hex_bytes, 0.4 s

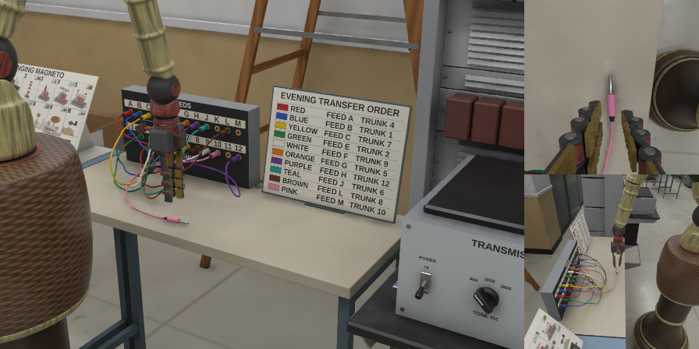R -239 717 1707, 2 100 -3, -42 -1 -91, 22. Base. Camera 803, 0 36 93, 100 1 0

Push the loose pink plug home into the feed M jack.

77B800A85800800800D45800800800
